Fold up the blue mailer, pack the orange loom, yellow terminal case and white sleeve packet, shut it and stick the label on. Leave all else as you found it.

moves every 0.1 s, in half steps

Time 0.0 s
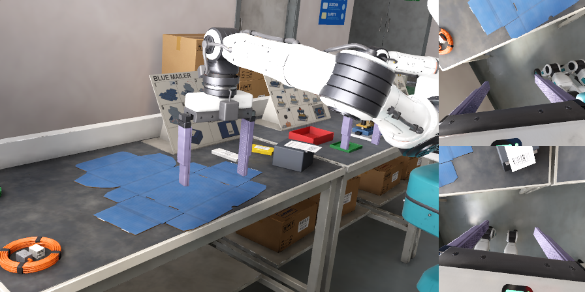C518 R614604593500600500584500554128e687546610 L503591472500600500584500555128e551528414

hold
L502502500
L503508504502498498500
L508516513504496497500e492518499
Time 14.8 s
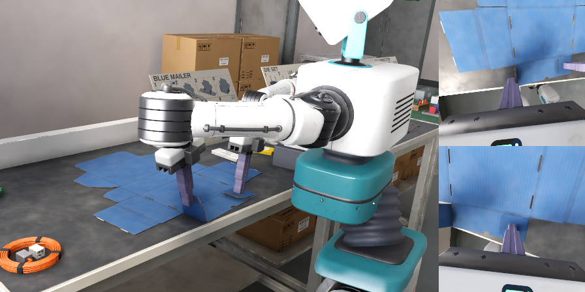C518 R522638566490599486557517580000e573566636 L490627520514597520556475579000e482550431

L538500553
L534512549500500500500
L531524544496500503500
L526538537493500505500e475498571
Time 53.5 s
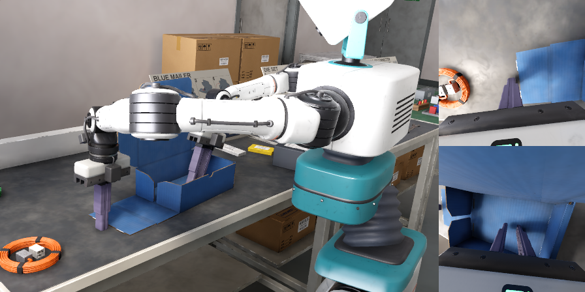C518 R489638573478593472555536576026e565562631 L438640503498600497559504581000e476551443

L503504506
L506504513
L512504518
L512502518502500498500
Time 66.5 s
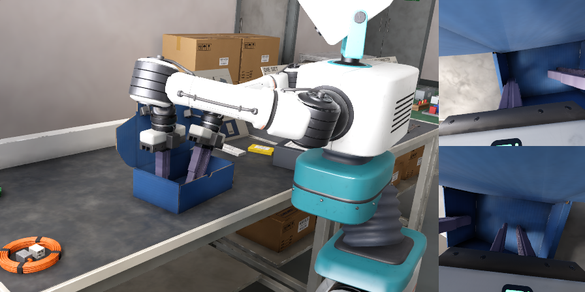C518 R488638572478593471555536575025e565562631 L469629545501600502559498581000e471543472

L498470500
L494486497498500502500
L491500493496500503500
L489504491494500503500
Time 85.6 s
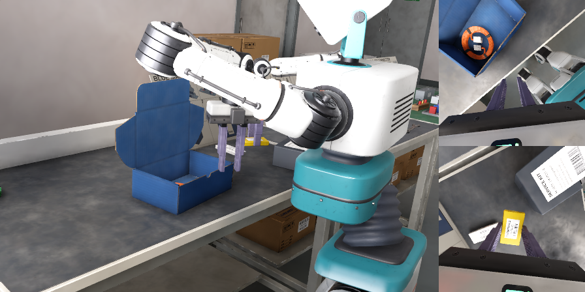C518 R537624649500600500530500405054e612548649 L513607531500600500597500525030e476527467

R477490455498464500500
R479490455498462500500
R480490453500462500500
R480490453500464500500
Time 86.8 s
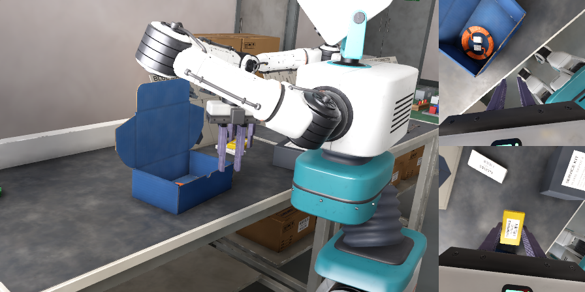C518 R523618618500600500592500461054e594544645 L513607531500600500597500525030e476527467

R480492453500462500500
R480490453500464500500
R479490455498464500500
R479490455498464500500e468490486
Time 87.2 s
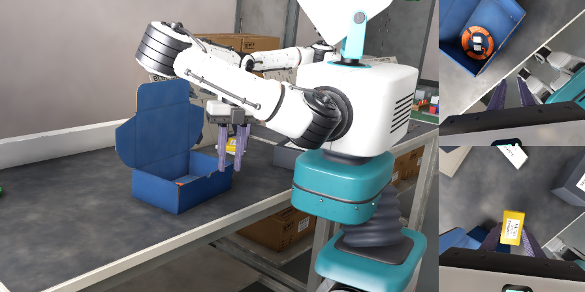C518 R519616608501600500599499489054e586543643 L513607531500600500597500525030e476527467

R479490455500464502500e466488484
R477490455500462502500
R478492453500462500500
R477492455500464500500
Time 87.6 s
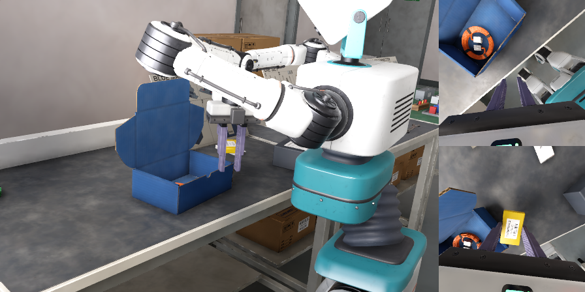C518 R514614598500600500598500518054e578541639 L513607531500600500597500525030e476527467

R475492459500464500500
R470494462500462500500
R464496465500462500500
R460498469500464502500
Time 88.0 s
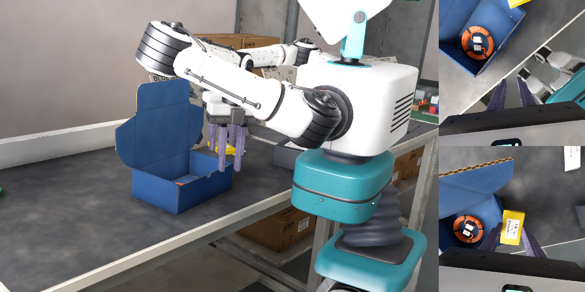C518 R507613589501600500589500545054e570542633 L513607531500600500597500525030e476527467

R459500471500464502500
R459500471500464502500
R457500470500464500500
R457500472500462500500
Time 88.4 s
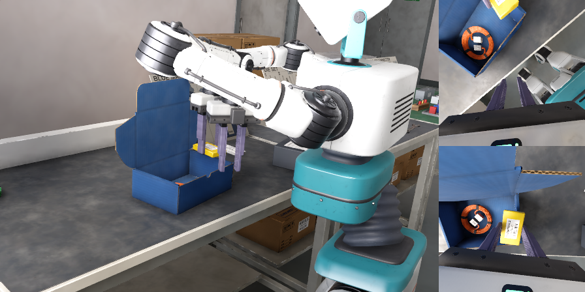C518 R498613583501600500573500568054e561543626 L513607531500600500597500525030e476526467

R457500472500462502500
R461500473500466502500
R476500483502480502500
hold
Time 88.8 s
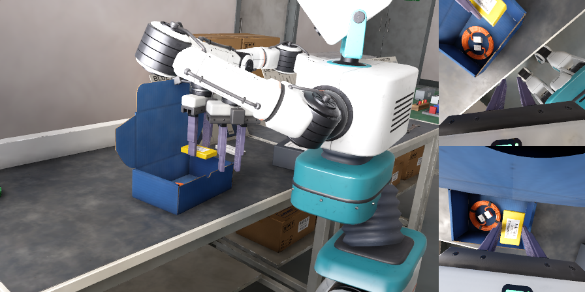C518 R491613578500600500558500581054e555544619 L513607531500600500597500525030e476526467

R500498500
R502498500498500500500
hold
hold
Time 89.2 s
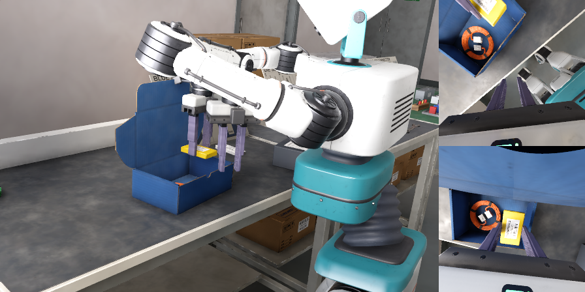C518 R492613578500600500558501581054e555544620 L513607531500600500597500525030e476527467

R500544500
R498590500
R498606500
R500596500e494544497
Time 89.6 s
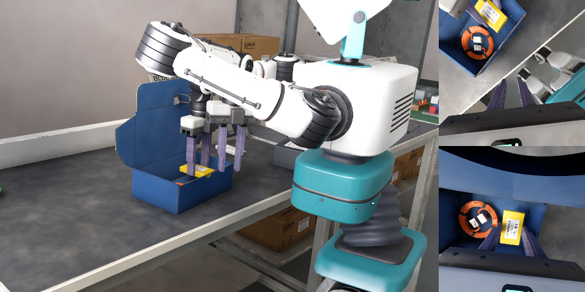C518 R492631578500600499558500581054e554552619 L513607531500600500597500525030e476527467

R500568500e495526495
R500536500e494514497
R500512500
hold
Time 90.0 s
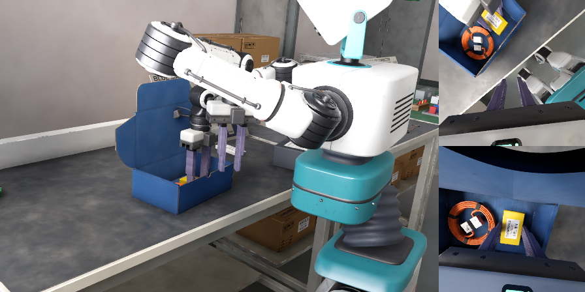C518 R492638578500600500558500581054e553556619 L513607531500600500597500525030e476527467

hold
R500500500500500500510
R500500500500500500509
hold
hold
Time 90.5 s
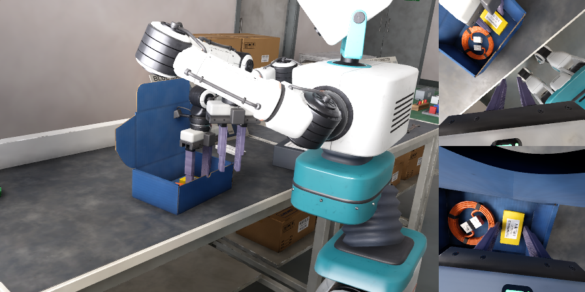C518 R492638578500600500558501581063e553556619 L513607531500600500597500525030e476527467

hold
hold
R500476500
R500434500
R502404502
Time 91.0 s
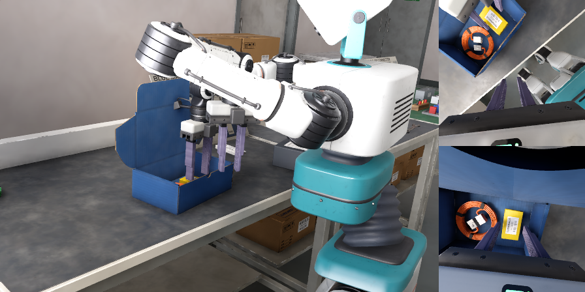C518 R492629578499600500558501581063e554553619 L513607531500600500597500525030e476527467

R502398502
R512414520
R532444548500502498500
R547472572500504498500
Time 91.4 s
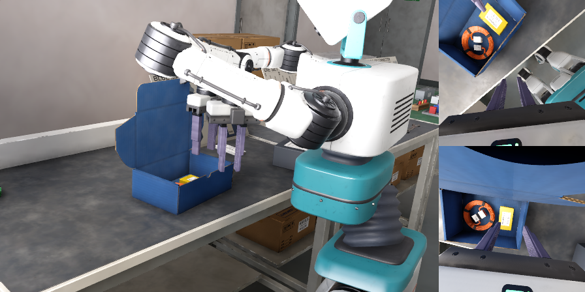C518 R496613585500600500559500581063e559544624 L513607531500600500597500525030e476527467

R554490583500504498500
R556498586500506498500
R556500586
R554502587500504500500
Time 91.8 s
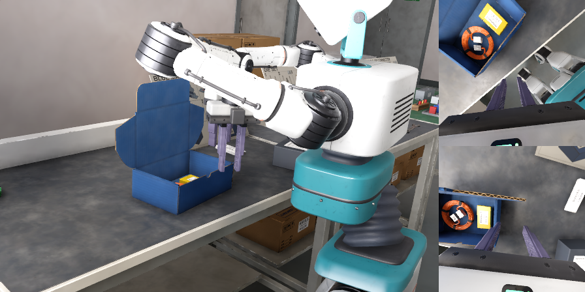C518 R508612604500600500562500579063e574544636 L513607531500600500597500525030e476527467

R551502589500506500500e570500537
R543506592500506498500e561500528
R526512594500504498500
R516520599502504498500
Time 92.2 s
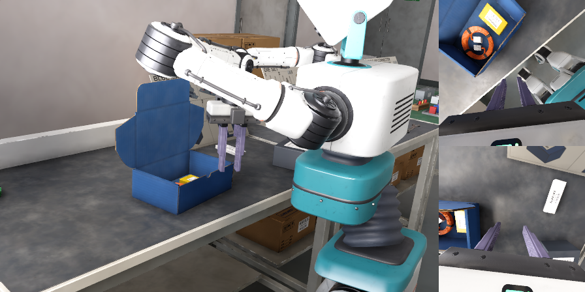C518 R516614625500600499565501576063e588545643 L513607531500600500597500525030e476527467

R510522600502506498500
R508520600
R508520600500504500500
R507522602502506500500
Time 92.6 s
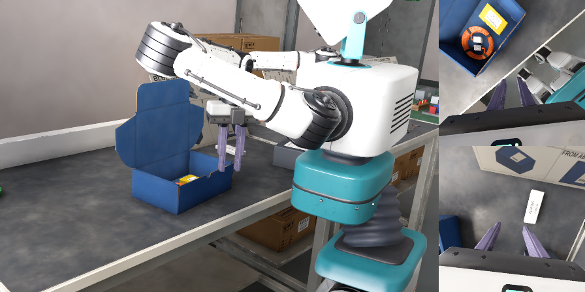C518 R517619648500600499567500574063e592549645 L513607531500600500597500525030e476527467

R505522601502506500500
R505530591502504500500
R504544577502504502500
R503542555
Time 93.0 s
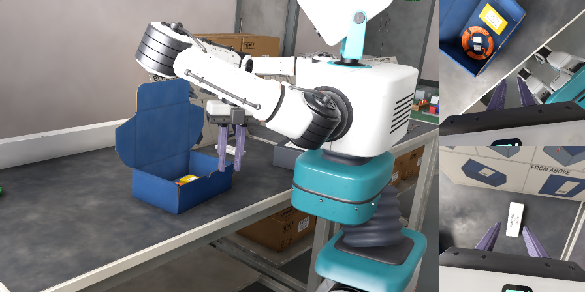C518 R519627666500600499570501571063e591553645 L513607531500600500597500525030e476527467

R501522524
R498504504502500500500
hold
hold
